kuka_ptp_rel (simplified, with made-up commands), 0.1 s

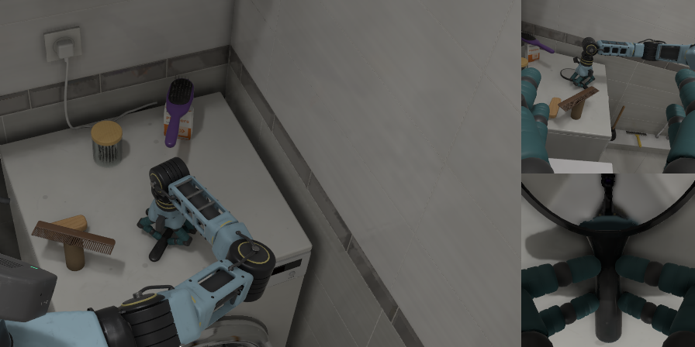R joints 37 63 -45 83 -111 84 -31, 474 -432 -7, 0 0 -100, -72 -69 0, 9, tips 19 -12 106, 19 13 106, -19 16 108, -19 -15 107. L joints 40 29 -13 100 -63 81 -121, 464 72 351, -9 -99 -9, -96 6 28, 112, tips 19 66 131, 19 -66 131, -19 -66 131, -19 66 131. Torso joints 720. Camera -547 -11 1521, 56 -35 -75, -42 -90 11

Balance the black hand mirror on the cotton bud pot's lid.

R: PTP_REL {A1 0.21, A2 0.04, A3 0.06, A4 0.12, A5 0.06, A6 0.30, A7 0.06}
R: GRIP(0.0)
L: PTP_REL {A1 0.03, A2 -0.02, A3 -0.02, A4 -0.06, A5 -0.01, A6 0.01, A7 -0.02}
